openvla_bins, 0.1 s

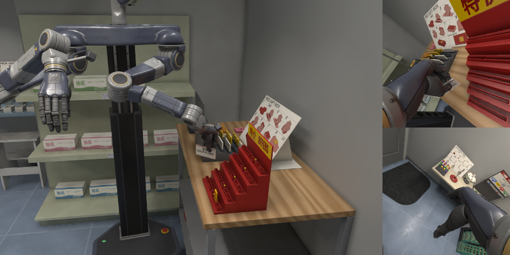R -367 -22 865, -1 94 35, 25 34 -90, 96, tips 15 -12 123, 21 106 124, 4 106 125, -13 107 122, -28 104 102. L 87 94 1321, 5 89 46, -56 40 -73, 1, tips 15 -38 124, 24 -54 125, 7 -54 125, -10 -42 56, -22 -42 51. Base. Camera 700, 1 -94 -35

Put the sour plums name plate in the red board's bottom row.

128 128 128 128 128 128 255 128 128 128 128 128 128 128 128 128 128 128 128 128 128 128 125 135 119 128 148 135 0 128 128 128 128 128 128 128 128 128 128 128 128 128 128 128 128 128 128
